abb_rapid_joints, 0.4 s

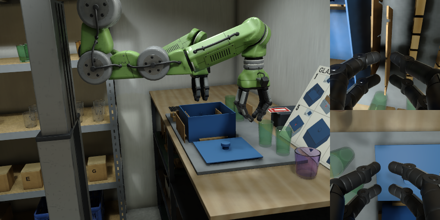R joints 8 -9 88 32 125 141 -65, 524 -262 153, 0 0 -100, -100 -2 0, 10, tips 18 -13 147, 18 13 146, -18 12 146, -18 -13 147. L joints 0 -26 80 61 128 151 33, 459 151 125, 0 -17 -98, -1 98 -17, 12, tips 18 14 146, 18 -14 146, -18 -14 146, -18 14 147. Torso joints 813. Base. Camera 134 -1187 452, 12 96 -26, 99 -14 -5
T_ROB_R: MoveAbsJ [8.3,-9.0,87.5,31.6,124.9,141.4,-64.8], vmax, fine, tool0;
T_ROB_R: g_MoveTo 9.7;
T_ROB_R: Set_thumb [18.5,-13.2,146.6];
T_ROB_R: Set_index [18.4,12.5,146.2];
T_ROB_R: Set_middle [-18.4,12.4,146.4];
T_ROB_R: Set_ring [-18.4,-13.4,146.8];
T_ROB_L: MoveAbsJ [-0.4,-26.1,79.7,61.2,128.2,151.0,32.8], vmax, fine, tool0;
T_ROB_L: g_MoveTo 12.2;
T_ROB_L: Set_thumb [18.4,14.2,146.4];
T_ROB_L: Set_index [18.4,-14.0,146.5];
T_ROB_L: Set_middle [-18.4,-13.9,146.4];
T_ROB_L: Set_ring [-18.4,14.3,146.9];
Set_torso [813.5];
Set_base [0.0,0.0,0.0];

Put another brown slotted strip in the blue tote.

T_ROB_R: MoveAbsJ [8.3,-9.0,87.5,31.5,124.9,141.4,-64.8], vmax, fine, tool0;
T_ROB_R: g_MoveTo 9.5;
T_ROB_R: Set_thumb [18.5,-13.3,146.6];
T_ROB_R: Set_index [18.4,12.8,146.3];
T_ROB_R: Set_middle [-18.4,12.6,146.5];
T_ROB_R: Set_ring [-18.4,-13.3,146.9];
T_ROB_L: MoveAbsJ [-0.9,-24.6,75.1,63.0,130.0,148.0,35.2], vmax, fine, tool0;
T_ROB_L: g_MoveTo 12.1;
T_ROB_L: Set_index [18.4,-14.6,146.7];
T_ROB_L: Set_middle [-18.4,-14.5,146.5];
T_ROB_L: Set_ring [-18.4,14.2,146.9];
Set_base [-0.2,0.1,0.0];
